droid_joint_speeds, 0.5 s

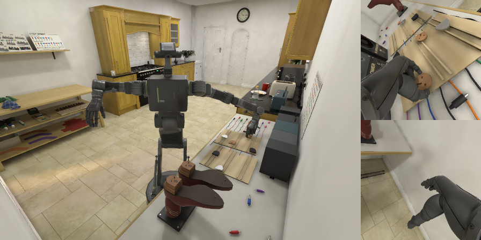R joints 98 108 -82 136 -98 71 -150, 298 -397 327, 0 0 -100, 100 1 0, 96, tips 15 -12 123, 21 106 124, 4 106 125, -13 107 122, -28 104 102. L joints 122 133 -124 43 113 -89 -125, -68 679 26, 0 -1 -100, -79 61 -1, 30, tips 15 -15 124, 15 -76 125, 6 -44 70, -10 -41 62, -22 -40 56. Torso joints 396. Base. Camera 1195 141 778, -90 -4 -44, -4 100 0

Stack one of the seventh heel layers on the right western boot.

[0.00, 0.00, 0.00, 0.00, 0.00, 0.00, 0.00, 0.00, 0.000, 0.000, 0.000, 0.000, 0.000, 0.000, 0.000, 0.000, 0.000, 0.000, 0.000, 0.000, 0.000, 0.000, 0.000, 0.05, -0.10, 0.03, -0.15, 0.01, -0.03, 0.07, 0.73, 0.000, 0.000, 0.000, 0.000, 0.000, 0.000, 0.000, 0.000, 0.000, 0.000, 0.000, 0.000, 0.000, 0.000, 0.000, 0.000, 0.000, 0.000, 0.000]
